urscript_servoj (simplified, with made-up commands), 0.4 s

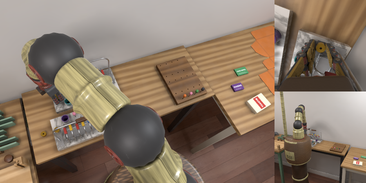R joints -30 43 34 71 -4 29 -86, 602 314 28, 5 -1 -100, 88 48 4, 29. Torso joints 412. Base. Camera 85 142 1005, 40 -22 -89, -30 -95 10
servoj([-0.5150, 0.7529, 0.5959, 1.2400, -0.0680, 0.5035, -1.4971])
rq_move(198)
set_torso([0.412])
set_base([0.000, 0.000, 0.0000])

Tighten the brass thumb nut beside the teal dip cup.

servoj([-0.5166, 0.7482, 0.6003, 1.2422, -0.0756, 0.4986, -1.4109])
rq_move(220)
